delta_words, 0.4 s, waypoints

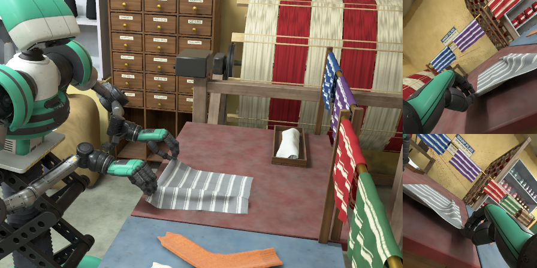R -131 665 1144, 59 79 -14, 77 -61 -19, 0, tips 14 43 122, 21 56 125, 4 56 125, -13 52 122, -28 54 109. L -81 658 1354, 59 80 -7, -80 60 11, 0, tips 15 -42 122, 21 -56 125, 4 -56 124, -12 -52 122, -28 -54 109. Base. Camera 1513, 1 39 92, 100 -3 0

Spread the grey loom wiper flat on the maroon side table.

R left 33 down 20 away 5 tipnear 1 tipright 2t502505498i499496498m500499499r500500500l500500500 L left 30 down 21 away 5 tipright 2 open 1t501496499i499504499m500501499r500500500l500499500 B500500500
